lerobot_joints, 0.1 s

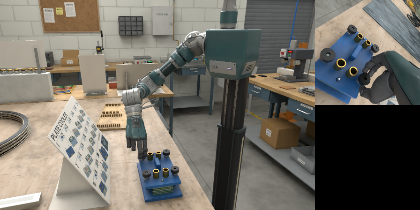R joints 36 34 -45 95 60 -63 -20, 546 -59 89, 2 0 -100, 53 85 1, 28, tips 15 26 124, 24 70 125, 6 68 125, -9 40 63, -22 40 57. Torso joints 874. Base. Camera 1042 529 545, -67 -67 -32, -71 71 0
{"j1.pos": 36.3, "j2.pos": 34.1, "j3.pos": -45.1, "j4.pos": 94.8, "j5.pos": 59.6, "j6.pos": -63.0, "j7.pos": -20.2, "grip.pos": 29, "thumb_x.pos": 14.7, "thumb_y.pos": 26.1, "thumb_z.pos": 123.5, "index_x.pos": 23.9, "index_y.pos": 69.6, "index_z.pos": 125.4, "middle_x.pos": 6.2, "middle_y.pos": 68.5, "middle_z.pos": 124.7, "ring_x.pos": -9.5, "ring_y.pos": 39.7, "ring_z.pos": 63.4, "little_x.pos": -21.5, "little_y.pos": 39.6, "little_z.pos": 56.9, "t1.pos": 873.9, "forward.pos": 0.0, "left.pos": 0.0, "turn_left.pos": 0.0}

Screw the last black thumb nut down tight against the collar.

{"j1.pos": 42.5, "j2.pos": 32.1, "j3.pos": -47.8, "j4.pos": 84.0, "j5.pos": 77.7, "j6.pos": -69.8, "j7.pos": -50.5, "grip.pos": 24, "thumb_x.pos": 14.6, "thumb_y.pos": 28.5, "thumb_z.pos": 124.5, "index_x.pos": 23.9, "index_y.pos": 67.5, "index_z.pos": 125.4, "middle_x.pos": 6.2, "middle_y.pos": 65.0, "middle_z.pos": 125.7, "ring_x.pos": -10.4, "ring_y.pos": 40.6, "ring_z.pos": 66.1, "little_x.pos": -21.5, "little_y.pos": 38.6, "little_z.pos": 59.7, "t1.pos": 873.8, "forward.pos": 0.1, "left.pos": 0.0, "turn_left.pos": 0.0}
